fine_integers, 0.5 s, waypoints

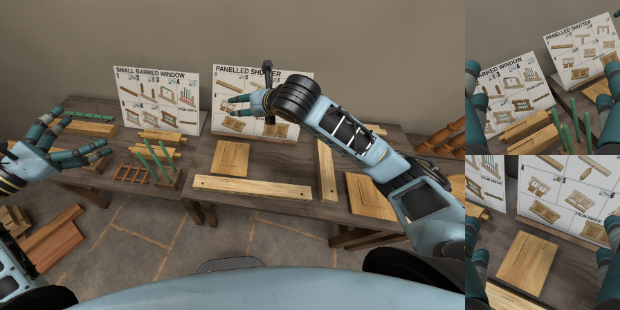R 542 -112 321, 75 16 -65, 17 -98 -4, 112, tips 19 -66 131, 19 66 131, -19 66 131, -19 -66 131. L 436 316 361, 80 -60 -7, -60 -76 -25, 112, tips 19 66 131, 19 -66 131, -19 -66 131, -19 66 131. Base. Camera 124 -7 677, 56 -6 -83, -10 -100 0
54204,-11160,32114,-27447,-2082,-12663,11170,1858,-6595,13111,1857,6578,13118,-1857,6578,13118,-1857,-6584,13115,43634,31645,36086,19126,-9270,19397,11170,1856,6612,13103,1857,-6615,13100,-1857,-6615,13100,-1857,6616,13100,0,0,0

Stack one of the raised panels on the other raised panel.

53910,-6176,10980,-30219,3418,-5604,11170,1858,-6583,13117,1857,6567,13123,-1857,6567,13123,-1857,-6567,13123,43630,31689,36081,19104,-9280,19411,11170,1856,6612,13103,1857,-6616,13100,-1857,-6616,13100,-1857,6616,13100,11,17,1
